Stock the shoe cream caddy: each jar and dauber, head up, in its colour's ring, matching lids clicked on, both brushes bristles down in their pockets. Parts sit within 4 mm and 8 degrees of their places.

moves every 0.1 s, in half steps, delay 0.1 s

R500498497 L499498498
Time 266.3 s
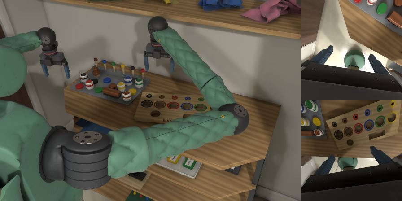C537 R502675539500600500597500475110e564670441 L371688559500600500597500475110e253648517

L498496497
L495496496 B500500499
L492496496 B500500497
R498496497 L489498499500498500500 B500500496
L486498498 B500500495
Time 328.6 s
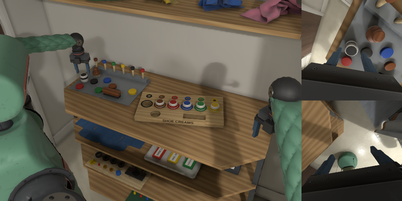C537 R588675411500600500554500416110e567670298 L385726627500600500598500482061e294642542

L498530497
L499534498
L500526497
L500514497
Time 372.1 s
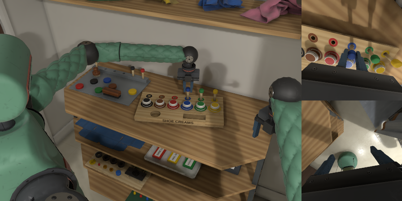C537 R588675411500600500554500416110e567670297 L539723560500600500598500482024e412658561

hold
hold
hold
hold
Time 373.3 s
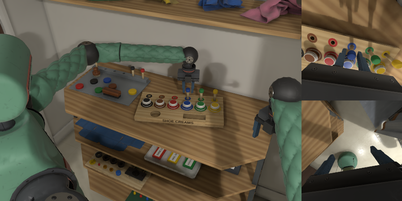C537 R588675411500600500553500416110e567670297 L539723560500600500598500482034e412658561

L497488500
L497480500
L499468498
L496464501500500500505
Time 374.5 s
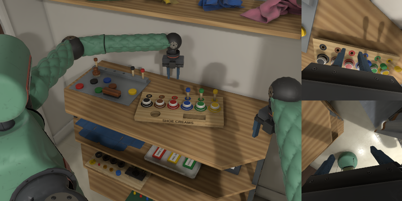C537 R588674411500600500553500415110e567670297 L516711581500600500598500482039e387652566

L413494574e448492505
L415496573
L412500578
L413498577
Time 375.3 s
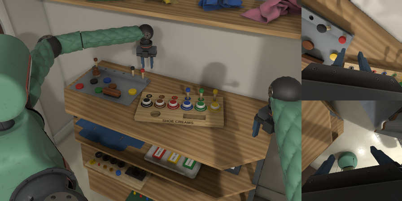C537 R588674411500600500553500416110e567670297 L482712613500600500598500481039e362650567

L476510518
hold
hold
hold
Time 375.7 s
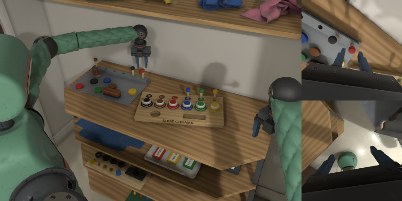C537 R588675411500600500554500416110e567670297 L477715617500600500598501481039e360651567

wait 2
L500494497
hold
L501494494
L499494496
hold
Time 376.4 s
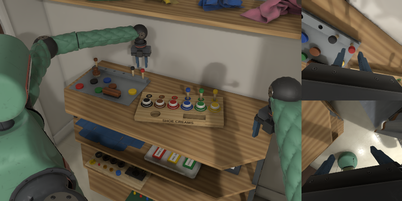C537 R588675411500600500554500416110e567670298 L477714617500600500598501481039e360651567

L499498498
L500508497
L499520496
L499530496
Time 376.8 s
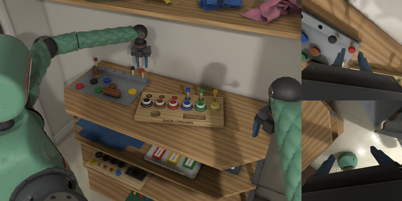C537 R588674411500600500553500416110e567670297 L477716617500600500598501481039e360651567

L499536498
L499530498
L499518498
L499504496
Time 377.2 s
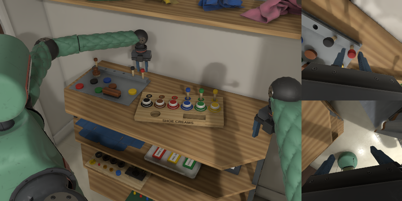C537 R588675411500600500553500416110e567670298 L477723617499600500598501481039e361654567

hold
hold
L499496498500500500481
hold
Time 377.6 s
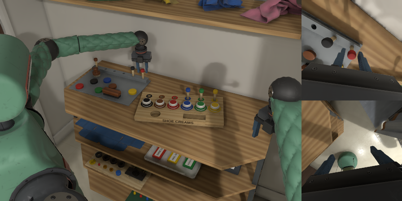C537 R588674411500600500553500416110e567670297 L477723617500600500598500481039e361654567

hold
hold
hold
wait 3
L500486497
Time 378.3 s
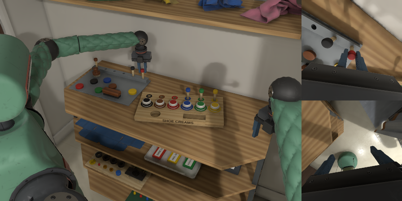C537 R588675411500600500553500416110e567670297 L477724617500600500598500481024e361654567

L500476497
L499462496
L501456494e517486502
L517452477
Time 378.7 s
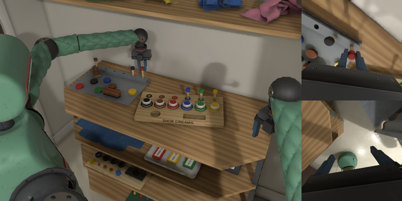C537 R588675411500600500553500416110e567670297 L478718617500600500598500481024e360652567

L536456455
L555468430500500500500
L568480417
L575488407e568504503
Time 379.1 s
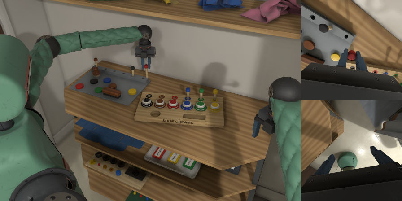C537 R588675411500600500553500415110e567670297 L487712605500600501598500481024e366651567

L575492407e570504502
L572492409e570508499
L573494408e574508498
L574498410
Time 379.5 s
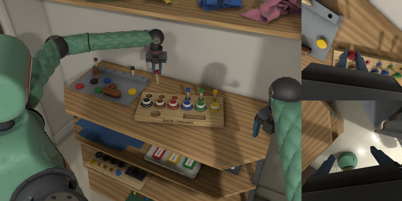C537 R588674411500600500553500416110e567670297 L503711586500600500598500481024e377650567

L573504411
L574500413499498498500
L566506416e578510490
L549520436
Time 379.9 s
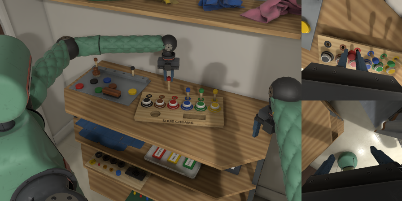C537 R588675411500600500554500416110e567670298 L518713569500600500598500482024e390653566

L529526460
L509522483
L502506493
L499498498
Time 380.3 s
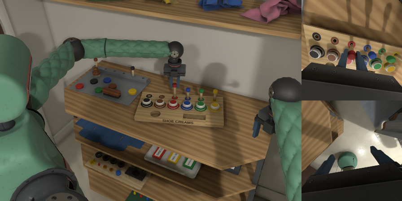C537 R588675411500600500554500416110e567670298 L522717563500600500598500482024e394654565

hold
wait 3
L497498500
hold
hold
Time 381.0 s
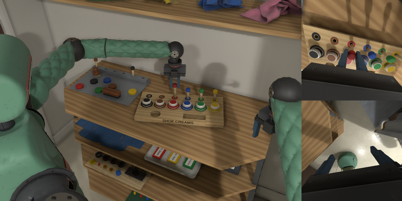C537 R588675411500600500553500416110e567670298 L522717563500600500598500482024e394654565

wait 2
L499498498
L497502500
L497506500
L497508500
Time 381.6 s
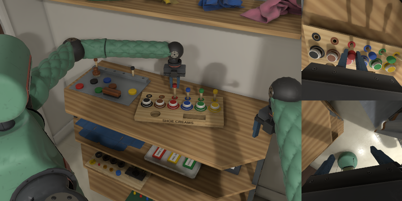C537 R588675411500600500554500416110e567670298 L522718564500600500598500482024e394655565

L499508498
L499508498
L498508497
L498510497
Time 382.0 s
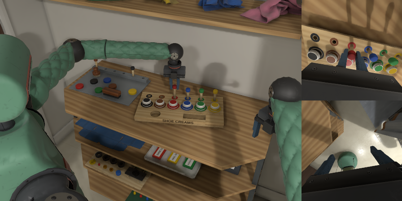C537 R588675411500600500554500416110e567670298 L522720564500600500598500482024e394656565

L499510498
L499510498
L499506498500500500510
L499502498
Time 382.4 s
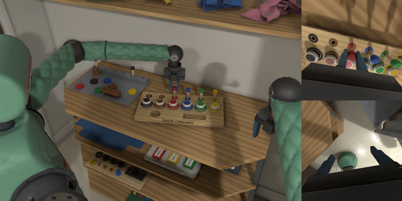C537 R588675411500600500554500416110e567670298 L521723564500600500598500482024e394657565

hold
hold
hold
hold
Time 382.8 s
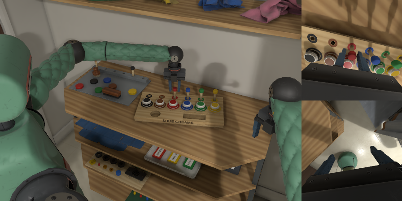C537 R588675411500600500554500416110e567670298 L522723564500600500598500482034e394657565

hold
hold
hold
hold
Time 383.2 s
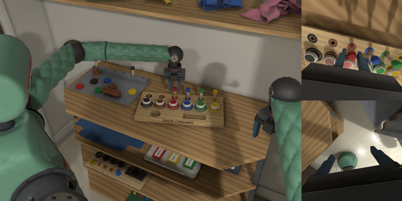C537 R588675411500600500553500416110e567670298 L522723564500600500598500482034e394657565

hold
L499496498
L499488498
L499480498
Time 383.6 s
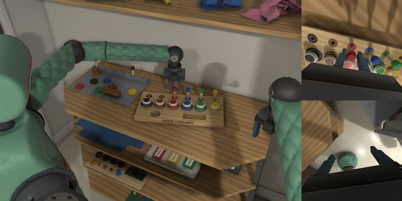C537 R588675411500600500553500416110e567670298 L522723564500600500598500482034e394657565

L499470498
L494464499502500499505
L482450509
L466444524e485480504
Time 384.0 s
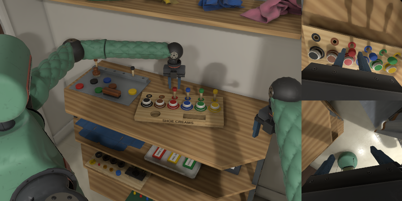C537 R588675411500600500554500416110e567670298 L520716564501600500598500482039e392655566

L439454545e462480507
L416474562e442488507
L404490572e431498505
L405490571e434498503
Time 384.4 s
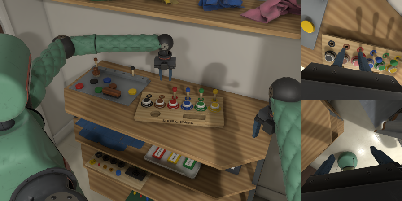C537 R588674411500600500553500416110e566670297 L506710576501600500598499482039e378651567

L404492572e433496501
L407490569
L407490569
L407490569501500502500
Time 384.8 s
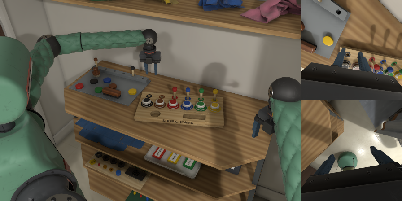C537 R588674411500600500553500415110e567671298 L487709591501600500598499482039e361649567

L405492571
L409492568e451496492
L405492571e454492493
L405494571e455490491
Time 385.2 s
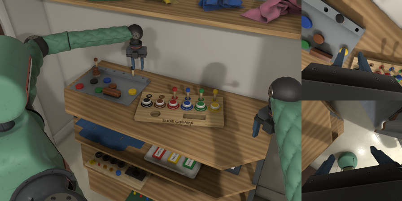C537 R588674411500600500553500416110e567670298 L467708606500600500598500482039e346648565

L404496569
L409492568
L405496571
L407498567
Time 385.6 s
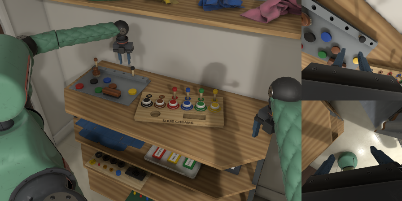C537 R588674411500600500553500416110e567670297 L448708621500600500598500482039e335647562

L406498568
L409498568
L409500568
L405500571
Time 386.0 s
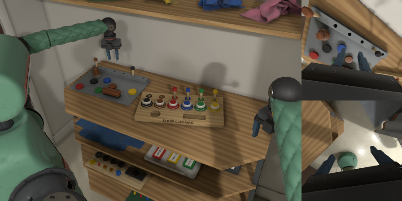C537 R588674411500600500553500416110e567670297 L429708636500600500598500482039e327647559

L405500571
L407500569e498498501
L406502568e501496502
L415504563
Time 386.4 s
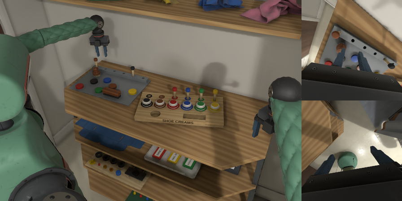C537 R588674411500600500554500416110e567670297 L410709651500600500598500482039e322646558

L435516547
L459526529
L482522509501502502500
hold
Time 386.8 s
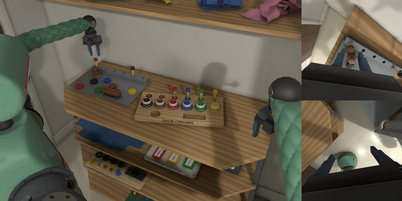C537 R588675411500600500553500416110e566670297 L400714658500600500598500481039e322647558

hold
hold
L500494497
hold
L503494498
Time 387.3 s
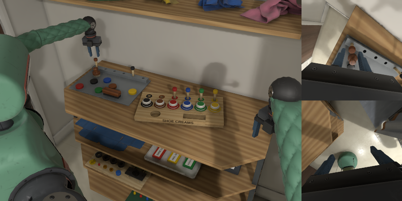C537 R588674411500600500554500416110e567670297 L400714658500600501598500481039e322647558

hold
hold
hold
L498508494
